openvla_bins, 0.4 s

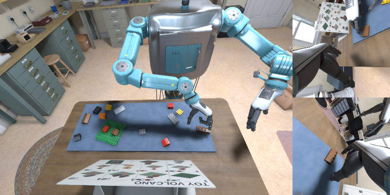R 260 134 688, -5 88 46, 93 21 -29, 57, tips 15 -3 124, 15 96 126, 6 43 74. L 464 90 582, 28 83 49, 81 -48 34, 96, tips 15 12 123, 21 -106 124, 4 -106 125. Base. Camera 685, -9 -67 -73

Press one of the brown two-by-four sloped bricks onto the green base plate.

144 128 128 128 119 118 152 128 128 128 128 128 128 128 128 128 128 128 128 128 128 128 255 128 128 128 128 128 128 128 128 128 128 128 128
